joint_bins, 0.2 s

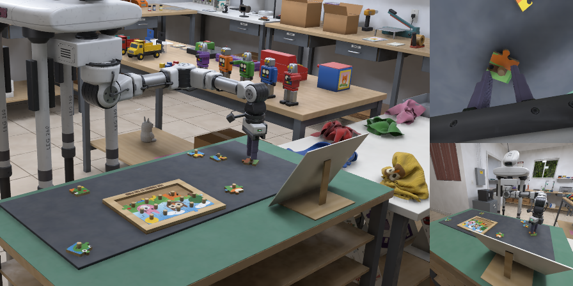R joints -85 92 88 96 87 91 113, 670 315 42, 1 -1 -100, -82 57 -1, 30. Torso joints 619. Base. Camera 1732 -1289 750, -57 75 -33, 78 62 5

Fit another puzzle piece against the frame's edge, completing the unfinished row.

128 126 130 129 130 126 128 45 128 128 128 128
